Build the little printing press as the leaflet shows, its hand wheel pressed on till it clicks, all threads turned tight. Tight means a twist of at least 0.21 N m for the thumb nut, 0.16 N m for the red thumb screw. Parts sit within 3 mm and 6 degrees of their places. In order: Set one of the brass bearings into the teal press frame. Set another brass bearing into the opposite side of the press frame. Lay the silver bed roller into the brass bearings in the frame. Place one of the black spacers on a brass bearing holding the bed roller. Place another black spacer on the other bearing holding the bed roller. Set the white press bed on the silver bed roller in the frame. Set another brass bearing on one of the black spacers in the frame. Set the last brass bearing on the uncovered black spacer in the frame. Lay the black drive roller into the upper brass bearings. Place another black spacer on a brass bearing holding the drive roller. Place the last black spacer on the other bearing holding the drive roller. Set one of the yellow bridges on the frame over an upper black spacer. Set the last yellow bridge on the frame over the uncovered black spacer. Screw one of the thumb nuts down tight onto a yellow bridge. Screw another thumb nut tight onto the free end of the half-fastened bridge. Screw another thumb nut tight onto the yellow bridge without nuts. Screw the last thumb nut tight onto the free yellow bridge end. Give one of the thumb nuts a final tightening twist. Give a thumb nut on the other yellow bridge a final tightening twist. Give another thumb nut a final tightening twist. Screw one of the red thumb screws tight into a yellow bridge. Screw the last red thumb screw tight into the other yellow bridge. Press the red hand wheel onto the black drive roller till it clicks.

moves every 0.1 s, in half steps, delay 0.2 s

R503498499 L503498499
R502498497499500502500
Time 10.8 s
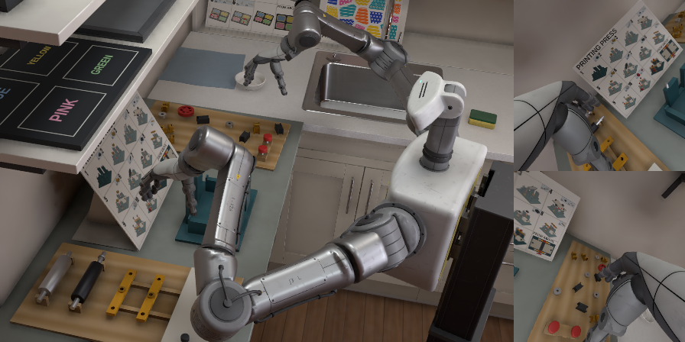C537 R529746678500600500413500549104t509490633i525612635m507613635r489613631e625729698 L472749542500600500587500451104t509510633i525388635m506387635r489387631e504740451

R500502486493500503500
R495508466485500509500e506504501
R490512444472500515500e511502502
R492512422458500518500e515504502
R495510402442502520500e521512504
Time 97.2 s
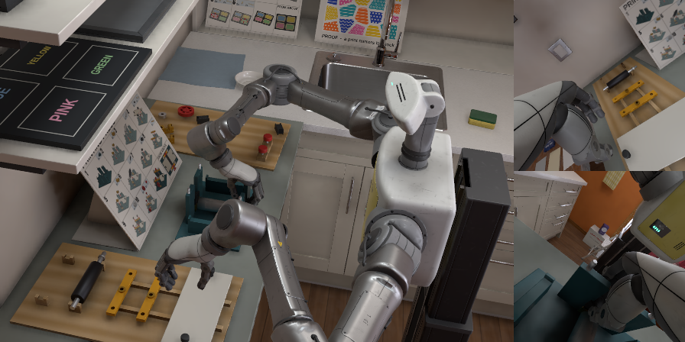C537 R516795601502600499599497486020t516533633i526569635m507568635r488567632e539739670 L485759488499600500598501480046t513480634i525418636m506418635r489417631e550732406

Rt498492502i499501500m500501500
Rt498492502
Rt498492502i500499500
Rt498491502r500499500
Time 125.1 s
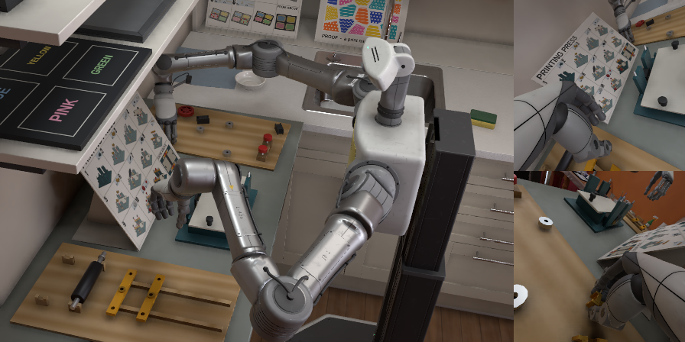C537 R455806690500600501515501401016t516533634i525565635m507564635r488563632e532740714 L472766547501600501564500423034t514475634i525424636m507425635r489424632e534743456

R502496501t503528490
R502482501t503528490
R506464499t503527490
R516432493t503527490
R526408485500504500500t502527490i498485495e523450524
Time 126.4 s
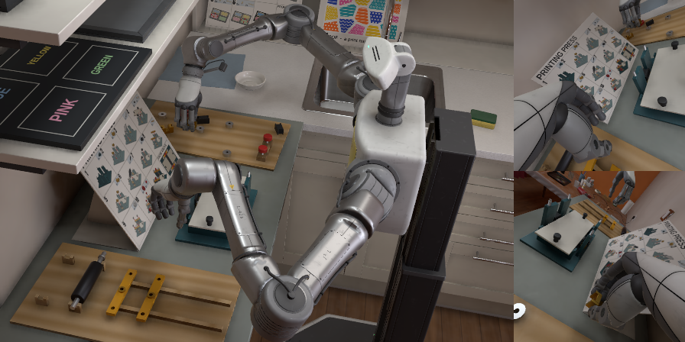C537 R474777667500600502470502405016t516533634i525565635m507564635r488563632e554718732 L472766547501600501564500423034t514475634i525424636m507425635r489424632e534743456

R526476406499566502500t502527490
R522480405498564503500t502527490
R516482404498564503500t502527490
R509482404498566503500t502527490
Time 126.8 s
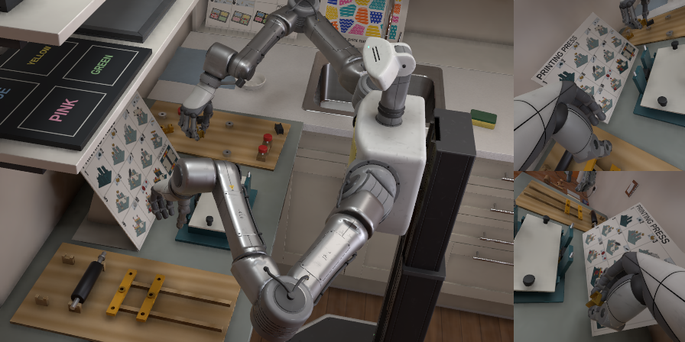C537 R481772647501600502429502430016t516533634i525565635m507564635r488563632e557707730 L472766546501600500563500423034t514475634i525424636m507425635r489424632e534743456

R502484402498568503500t502527490
R501486401499568502500t502527490e406484398
R497494399501566503500t502527490e405478377
R495502400501562503500t502527490e412482362
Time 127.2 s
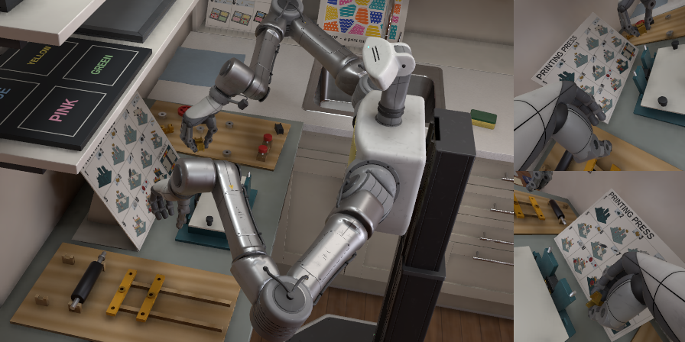C537 R482769626501600500404501472016t516533634i525565635m507564635r488563632e543706719 L472767547501600500564500423034t514475634i525424636m507425635r489424632e534743457

R493520413502550501500t502527490r501495498
R495534433502534501500t502527490
R497536463502518501500t502527490
R501528487t502527490
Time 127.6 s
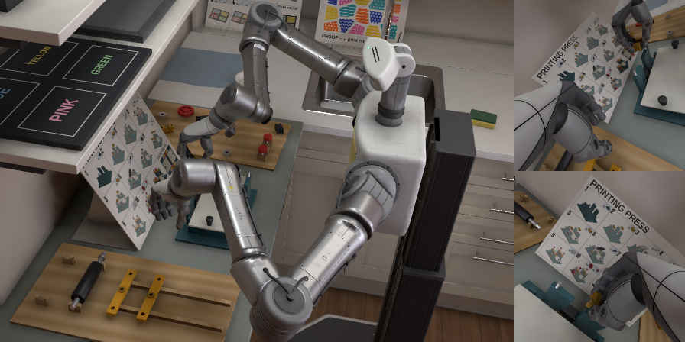C537 R480772607501600500401501513016t516533634i525565635m507564635r489563632e525702693 L472767546501600501564500423034t514475634i525424636m507425635r489424632e533743457

R503514499499502502500t502527490
Rt502527490
Rt502527490
Rt502527490m499492496
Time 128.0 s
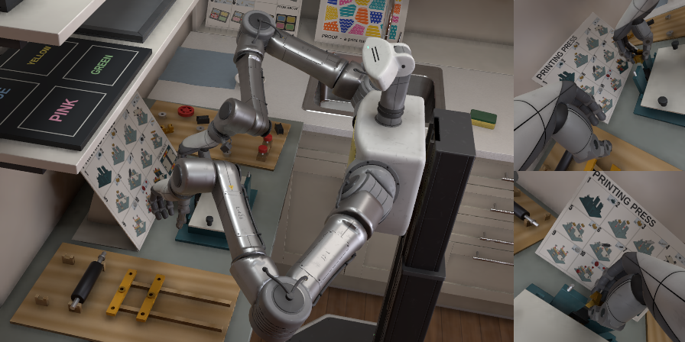C537 R480777603500600500402500519016t516533634i525565635m507564635r489563632e521706685 L472766547501600500563500423034t514475634i525424636m507425635r489424632e533743457

Rt502527490
Rt502527490
R502498504t502527490m500492497
R502498504t502527490
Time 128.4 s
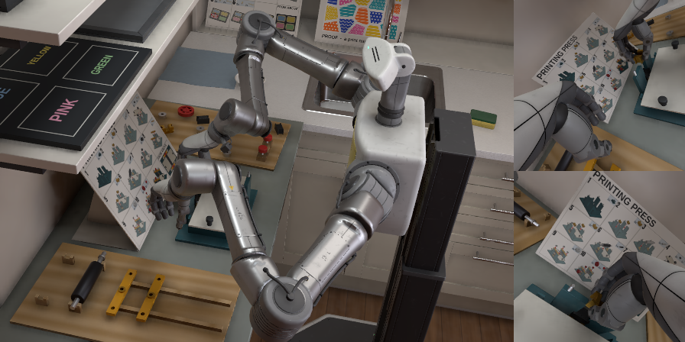C537 R480777603500600500402500519016t516533634i525565635m506564635r489563632e521706685 L472767546501600501564500423034t514475634i525424636m507425635r489424632e534743456

Rt502527490
Rt502527490
Rt502527490
Rt502527490
R503498502500498500500t502527490
R502500501500494500500t502527490
R501504503499490502500t502527490
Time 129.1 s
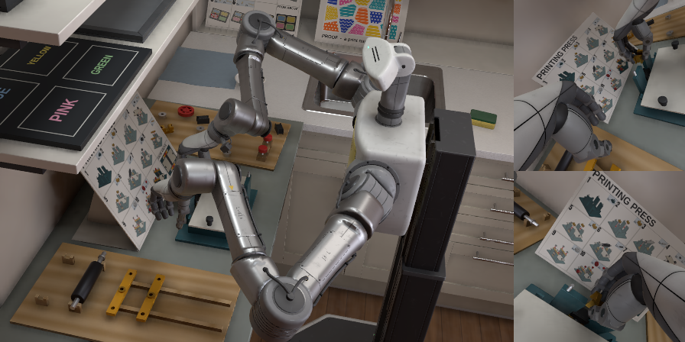C537 R480777603500600500402500519016t516533634i525565635m507564635r489563632e521706685 L472767546501600501564500423034t514475634i525424636m507425635r489424632e534743456

R499508502501488503500t502527490
R502510501501490503500t502527490
R503512499t502527490
R503510502t502527490
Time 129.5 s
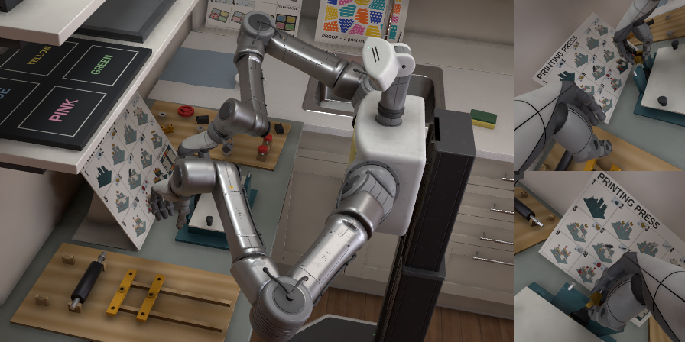C537 R479778604499600501401499513016t516533634i525565635m507564635r489563632e521707687 L472767546501600501564500423034t514475634i525424636m507425635r489424632e534743456

R502506501t502527490
Rt502527490
Rt502527490
R503498502t502527490
